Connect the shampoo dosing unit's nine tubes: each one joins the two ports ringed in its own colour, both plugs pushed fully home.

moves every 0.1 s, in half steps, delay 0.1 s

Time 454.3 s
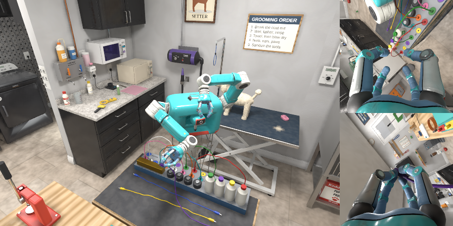C529 R493670433437491423576513437007t500495622i516500623m500515623r494500623e479643518 L551651507500580440430542557045t500528623i529500623m500471623r472500623e618618566

R557434494475468524500i486499493e499492504
R554434495475468524500i486499493m501487493e492498502
R553436496475470524500i485499492m501486492r515500490e488502500
R557434497475470524500i486499493m501487493r514500491e490500501
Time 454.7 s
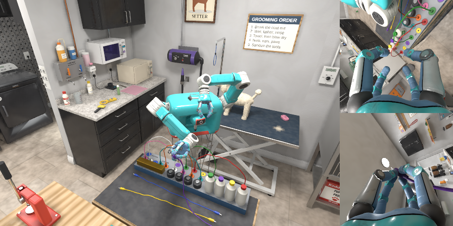C529 R507656431462465414587518454007t500495622i516500623m500515623r494500623e478642519 L551652507500580440430542557045t500529623i529500623m500471623r472500623e618618566

R557434497475468524500i485499492m501486493r515500490e487504498
R554432497474468526500i486499493m501488494r514500492
R553432496474468526500i485499492m501487493r515500490e493500500
R557428497475468524500i486499493m501487494r514500492e491504499
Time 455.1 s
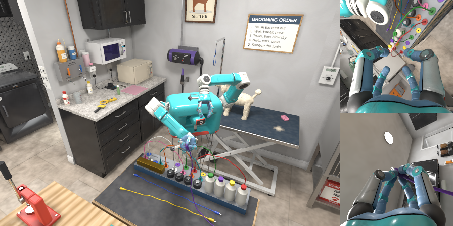C529 R520641430491444417592528471007t500495622i516500623m500515623r494500623e476642519 L551651507500580440430542557045t500529623i529500623m500471623r472500623e618618566

R556432499475468524500i485499492m501486493r515500490e498502499
R552434498477470523500t500509494i483499491m501485492r517500489e509496501
R549436499478472522500t500508495i485499492m501486493r515500490e508502498
R542440499482476517500t500507496i486499493m501487494r514500492e506510494
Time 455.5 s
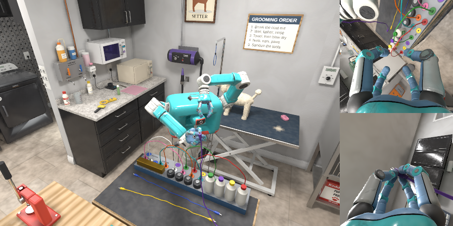C529 R533626429520432430590540486007t500495622i515500623m500515623r494500623e477642519 L551651507500580440430542557045t500529623i529500623m500471623r472500623e618617566

R531448496486482515500i485499492m501486493r515500490
R521460497491488511500i486499493m501487494r514500492
R516468501493492507500i486499493m501487494
R508480503i486499493m501487494
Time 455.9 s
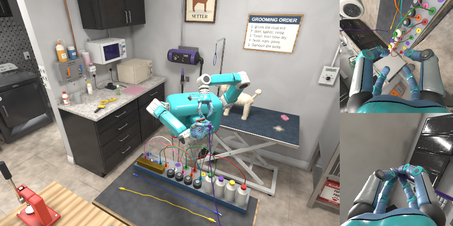C529 R540616428535428440587548493007t500495622i516500623m500515623r494500623e480643518 L551651507500580440430542557045t500528623i529500623m500471623r472500623e618617566

Ri486499493m501487494r514500491
R499496502i486499493m501487493
Ri486499493m501487493
Ri486499493m501487494
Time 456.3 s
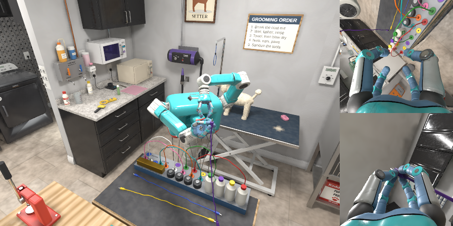C529 R540615428536428441587549493007t500495622i516500623m500515623r494500623e480643518 L551651507500580440430542557045t500529623i529500623m500471623r472500623e618617566

Ri486499493m501487494
Ri486499493m501487494
Ri486499493m501487494
R499494504i486499493m501487494
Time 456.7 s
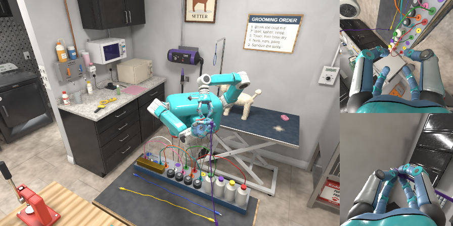C529 R540615428536428441587549493007t500495622i516500623m500515623r494500623e480643518 L551651507500580440430542557045t500528623i529500623m500471623r472500623e618617566

R499482504498500499500i486499493
R499470504i486499493
R501458503499500497500i486499493m501487493
R500446507498502496500i486499493m501487493
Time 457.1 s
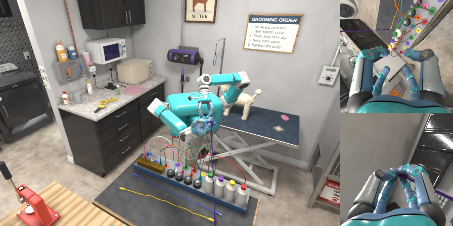C529 R540611428536427442587548493007t500495622i516500623m500515623r494500623e481642519 L551651507500580440430542557045t500529623i529500623m500471623r472500623e618617566

R498436518498502496500i486499493m501487493
R495426526498502496500i486499493m501487494e501468520
R492418533496504495500i486499493m501487494e501462524
R492408541496504492500i486499493m501487494e497462527
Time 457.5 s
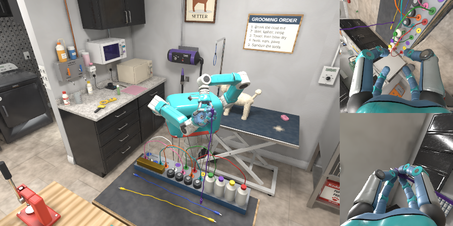C529 R540597431532425442589545491007t500495622i516500623m500515623r494500623e481636523 L551652507500580440430542557045t500528623i529500623m500471623r472500623e618618566

R492400545497504493500i486499493m501487494e497460529
R492392552496506492500i486499493m501487494e499458535
R491384564495506489500i486499493m501487493e501454539
R490384573495506489500i486499493m501487493e502454544
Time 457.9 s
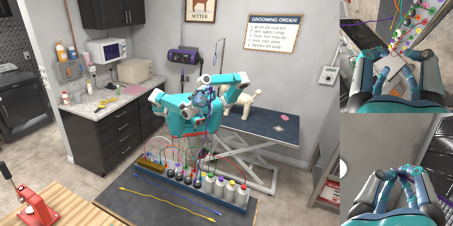C529 R538574442525421444591539486007t500495622i516500623m500515623r494500623e481626530 L551651507500580440430542557045t500529623i529500623m500471623r472500623e618617566

R493390579494508487500i486499493m501487493e506458545
R499398581494510484500i486499493m501487494e516462542
R512410577494512484500i486499493m501487494e531470537
R520422571495512482500i486499493m501487494e547478534
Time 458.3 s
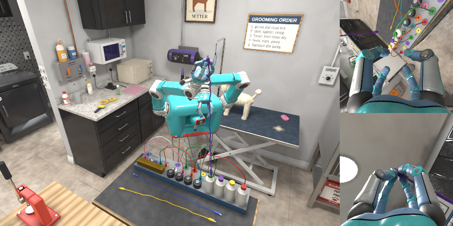C529 R537551459513417446593529478007t500495622i516500623m500515623r494500623e485618539 L551651507500580440430543557045t500529623i529500623m500471623r472500623e618617566

R528432571496514481500i486499493m501487494
R526440577499514483500i486499493m501487493
R516450585506512494500i486499493m501487493
R508460586512510508500i486499493m501487493
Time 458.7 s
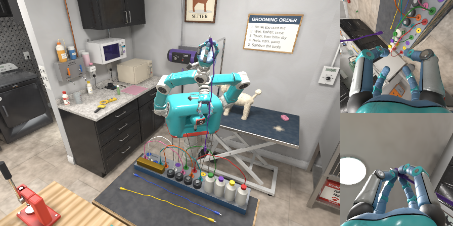C529 R542538475498416446593517469007t500495622i516500623m500515623r494500623e493613548 L551651507500580440430542557045t500528623i529500623m500471623r472500623e618618566

R507470574511506517500i486499493m501487494
R518482553509502523500i486499493m501487494
R531490530509500523500i486499493m501487494
R533494522507500522500i486499493m501487494
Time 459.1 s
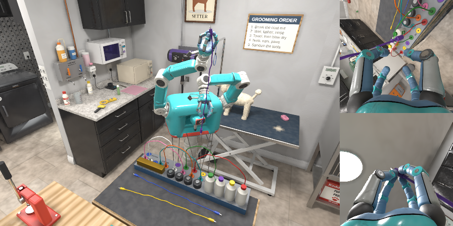C529 R545532489506421439589532467007t500495622i516500623m500515623r494500623e488608556 L551651507500580440430543557045t500529623i529500623m500471623r472500623e618618566

R523498530504498519500i486499493m501487493e485494512
R512498537503498517500i486499493m501487493e471496507
R502496533504498512500i486499493m501487493e473496504
R501496524502498508500i486499493m501487494e478496505
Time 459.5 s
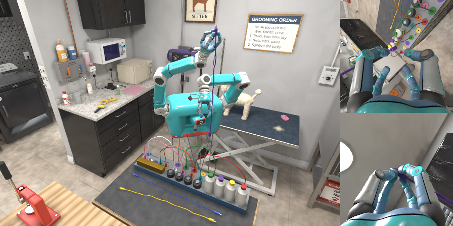C529 R550533494517425436584545470007t500495622i516500623m500515623r494500623e484606558 L551651507500580440430542557045t500529623i529500623m500471623r472500623e618618566

R503498514i486499493m501487494e489498502
Ri486499493m501487494
R499496502500500500500i486499493m501487493
Ri486499493m501487493
